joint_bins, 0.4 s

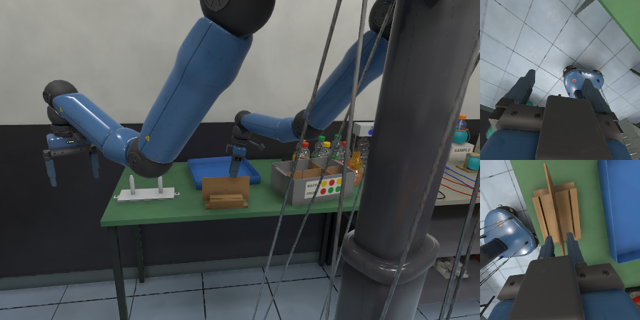R joints -3 30 57 9 -82 -60, 627 -155 135, 8 16 -98, 89 -46 0, 28. L joints 24 29 85 0 -114 -24, 551 423 276, 0 0 -100, 0 -100 0, 94. Torso joints 816. Base. Camera -356 512 636, 76 -54 -35, -57 -82 3

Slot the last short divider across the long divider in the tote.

127 135 97 129 151 125 0 128 128 128 128 128 128 255 128 128 128 128
